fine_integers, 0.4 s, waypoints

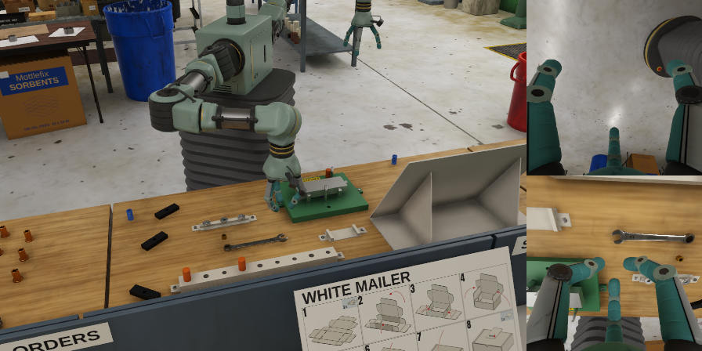R 364 -536 101, 0 1 -100, -99 -12 0, 30, tips 0 -23 147, 20 12 147, -20 11 146. L 375 475 235, 0 0 -100, 0 -100 0, 142, tips 0 82 147, 71 -41 147, -71 -41 147. Base. Camera 684 -1477 788, -31 80 -52, 94 35 -3
36404,-53580,10126,-23453,20857,121,2990,0,-2328,14654,1955,1165,14685,-1973,1144,14627,37516,47525,23496,31409,5,-15,14210,0,8200,14657,7109,-4104,14653,-7109,-4103,14653,0,0,0

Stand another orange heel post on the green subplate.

32748,-71148,9614,-23124,21269,19,3012,0,-2270,14600,1970,1162,14680,-1983,1156,14625,37530,47475,23511,31410,6,-35,14210,0,8201,14657,7110,-4104,14653,-7110,-4104,14653,-7,6,1
